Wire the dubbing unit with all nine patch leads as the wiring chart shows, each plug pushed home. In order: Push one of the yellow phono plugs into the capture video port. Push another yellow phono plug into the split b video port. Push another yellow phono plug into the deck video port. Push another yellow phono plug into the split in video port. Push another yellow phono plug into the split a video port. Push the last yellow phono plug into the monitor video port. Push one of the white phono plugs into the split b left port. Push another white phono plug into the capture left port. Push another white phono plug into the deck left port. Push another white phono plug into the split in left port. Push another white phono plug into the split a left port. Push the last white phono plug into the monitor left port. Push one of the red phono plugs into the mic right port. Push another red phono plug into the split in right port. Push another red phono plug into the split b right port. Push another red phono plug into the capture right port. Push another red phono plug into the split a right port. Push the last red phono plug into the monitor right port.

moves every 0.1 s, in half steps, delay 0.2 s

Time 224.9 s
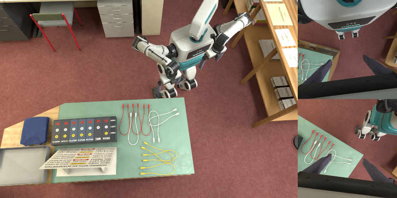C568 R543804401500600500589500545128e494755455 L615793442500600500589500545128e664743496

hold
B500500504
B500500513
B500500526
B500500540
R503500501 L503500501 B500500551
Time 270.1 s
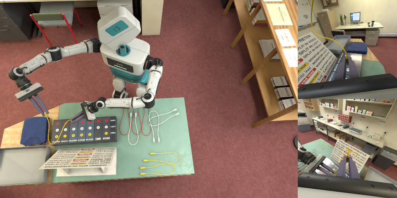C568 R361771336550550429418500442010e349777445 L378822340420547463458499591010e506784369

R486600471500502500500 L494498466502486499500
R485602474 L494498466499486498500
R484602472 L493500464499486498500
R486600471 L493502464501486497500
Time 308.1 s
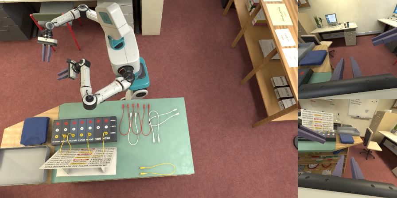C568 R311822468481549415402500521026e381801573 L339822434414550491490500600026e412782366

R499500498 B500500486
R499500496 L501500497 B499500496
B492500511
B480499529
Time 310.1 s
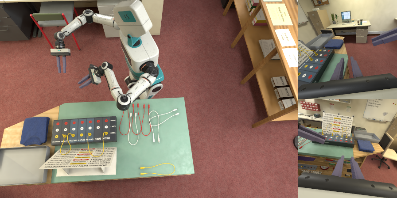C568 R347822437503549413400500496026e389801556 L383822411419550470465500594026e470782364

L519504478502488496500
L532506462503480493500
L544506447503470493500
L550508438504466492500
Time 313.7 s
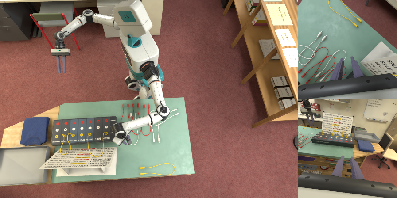C568 R347822437503549413400500496026e389801556 L476841309509600496448501415029e532792350

L536510452508470519500
L536510452506470520500
L536510452505470518500
L536510452505470518500
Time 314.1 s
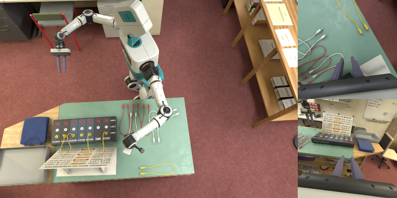C568 R347822437503549413400500496026e389801556 L483843300495600502467501406029e536795351

L532508450502470521500
L533508449502468521500
L535508448502468521500
L535508448499470520500
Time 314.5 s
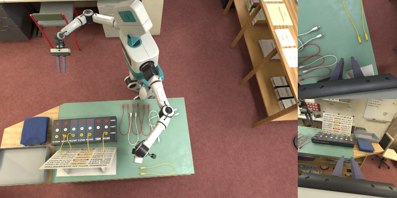C568 R347822437503549413400500496026e389801556 L492845287477597502494501400029e539797351

L535508448497470521500
L533508449497470521500
L530512451496470519500
L521516462495472518500
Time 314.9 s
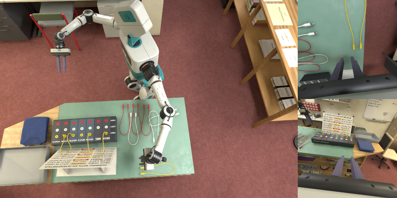C568 R347822437503549413400500496026e389801556 L499847276462592495517501401029e540798352

L514522474494476516500
L507520486494484513500
L499514496496492508500
L497508499498496504500e509518506
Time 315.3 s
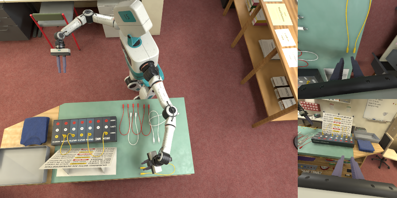C568 R347822437503549413400500496026e389801556 L502851271453587485532501405029e546803354

hold
hold
hold
hold
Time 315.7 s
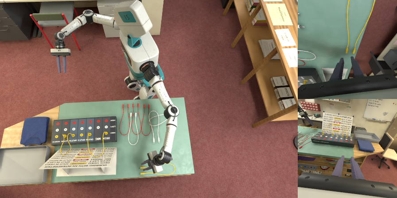C568 R347822437503549413400500496026e389802556 L502852271452586484533500406029e547805355

hold
hold
hold
L499502498
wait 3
L497514499
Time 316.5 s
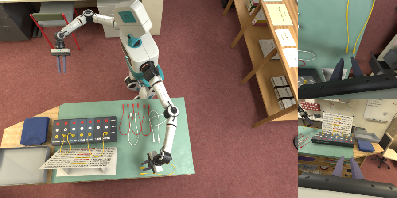C568 R347822437503549413400500496026e389802556 L501852271453587484533500405029e547805355

L494530499500502500500
L494548499
L493560497499502498500
L498558497
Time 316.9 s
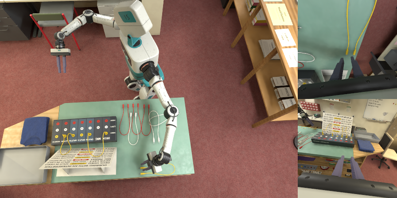C568 R347822437503549413400500496026e389802556 L500861271453587484532500405029e547805355

L499544498
L500528500
L500514500
hold
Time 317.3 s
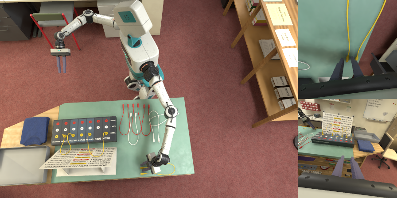C568 R347822437503549413400500496026e389802556 L500869270453587484531500405029e546805354

hold
L500500500500500500471
hold
hold
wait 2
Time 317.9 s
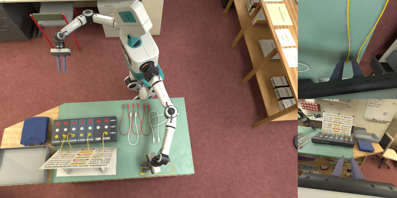C568 R347822437503549413400500496026e389802556 L500869270453587484531500405015e546805354

hold
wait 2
L500492500
L500480500
L497468502502502499500
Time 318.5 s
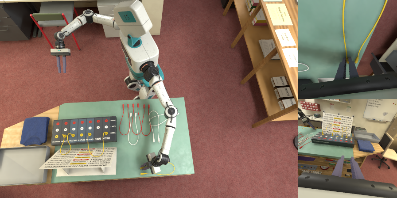C568 R347822437503549413400500496026e389802556 L500869270453587484531500405011e547805354

L496462505502504499500
L493460507502508496500
L491460511503512493500
L489462512502516492500
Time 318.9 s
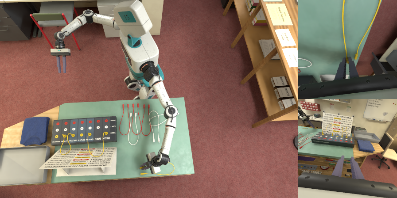C568 R347822437503549413400500496026e389802556 L499861271454588487528500404011e545804354

L490464514501516490500
L489462517501518490500
L485456517502520489500
L484454520504522488500
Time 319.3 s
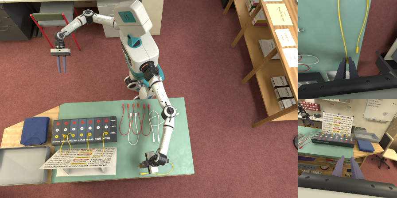C568 R347822437503549413400500496026e389802556 L497853274458590492518500402011e541800352

L483454521503524486500
L482454524499528484500
L482452527498530482500
L480452528499532481500e459460496
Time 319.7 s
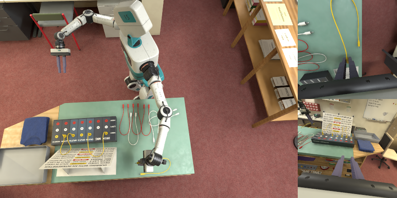C568 R347822437503549413400500496026e389802556 L493842279468595501496500400011e532793350

L479452526499532481500e460458500
L478452524495532482500
L481452525495532482500
L481452525495534482500
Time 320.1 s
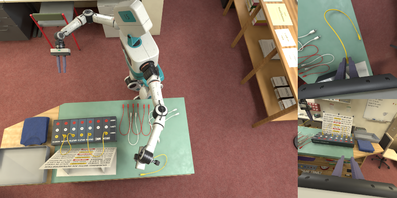C568 R347822437503549413400500496026e389801556 L489831285483598505472500404011e525785350

L479452523493534483500
L479452523492532484500
L479452523492532484500
L478452522490532485500
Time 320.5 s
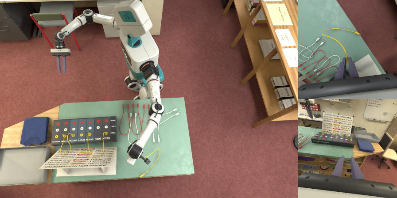C568 R347822437503549413400500496026e389801556 L484820290497600502448500414011e520780350

L477452520488532486500
L479450519489532488500
L477450520489532488500e493466514
L477454523488532489500e503466515
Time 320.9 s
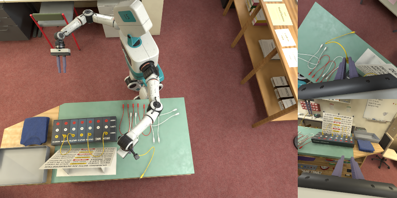C568 R347822437503549413400500496026e389801556 L479809295507599493429500430011e517774352

L476454525486534490500e508472512
L476458528487534492500e509476511
L475460531488532493500e509478511
L473462532488534493500e512484511
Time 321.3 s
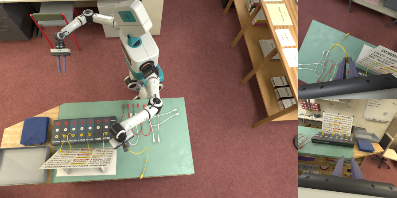C568 R347822437503549413400500496026e389801556 L474799300512597479413500451011e519768355

L473462532487534494500e511484509
L472462533488534496500
L471462536488534496500
L472462540487534499500
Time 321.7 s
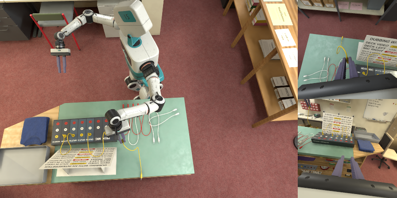C568 R347822437503549413400500496026e389801556 L468790308509594467403500475011e521764357

L473464539490532499500
L484480523494520499500
hold
L500502500
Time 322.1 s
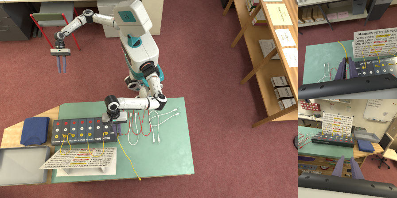C568 R347822437503549413400500496026e389801556 L463783315502591458400501497011e523762358

hold
hold
hold
hold
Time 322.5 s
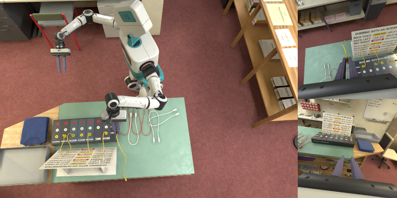C568 R347822437503549413400500496026e389801556 L463783315502591458400501497011e523763358

L487484520494516502500
L475468543489530502500
L471462550489534502500
L470464549489536502500
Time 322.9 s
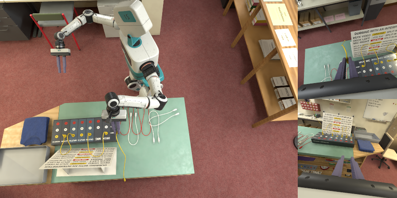C568 R347822437503549413400500496026e389801556 L460780320496589454400500509011e524762359

L469464547489536502500
L467464548491536504500e509486511
L467464551489536505500
L468464550489536505500
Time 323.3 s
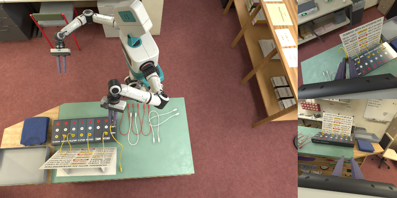C568 R347822437503549413400500496026e389801556 L453772331481585450407500536011e526760360

L468464550492536506500
L467464551493536507500
L467464551491536508500
L468464553491536508500e493502497
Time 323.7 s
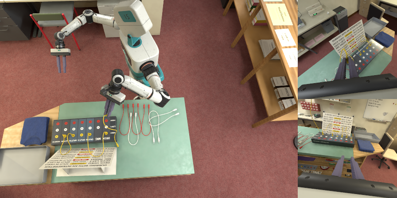C568 R347822437503549413400500496026e389801556 L447764341466580451418500557011e527758362

L468464553491534508500
L466466554494534509500
L467464555495536511500e491502497
L469462554495536511500e487504494
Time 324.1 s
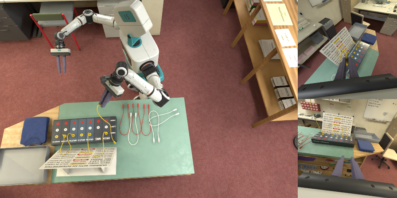C568 R347822437503549413400500496026e389801556 L439756353448574457437500577011e525757362

L468464553495536511500
L470466556495536511500
L472468559495536511500
R503498501500500500503 L474470563497536509500
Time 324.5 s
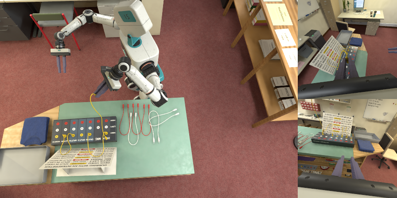C568 R347822437503549413400500496026e389801556 L432747367431567473464500593011e523758361

R508490502500494500500 L477474563499536510500
R519480504500488500509 L479474567499536510500e481508493
R537464505500478500500 L481476565501538509500
R550450507500470500506 L481476565500538507500
